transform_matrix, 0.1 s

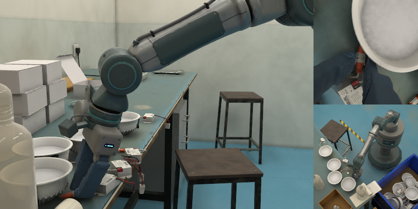R 729 -351 15, 25 -23 -94, -12 -97 21, 18. Camera 968 272 325, -55 -81 -21, -83 56 1
matrix: 0.961 -0.124 0.247 0.729 -0.065 -0.971 -0.231 -0.351 0.269 0.206 -0.941 0.015; gripper: 0.018

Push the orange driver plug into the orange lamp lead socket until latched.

matrix: 0.962 -0.118 0.245 0.730 -0.056 -0.967 -0.249 -0.350 0.266 0.226 -0.937 0.015; gripper: 0.014
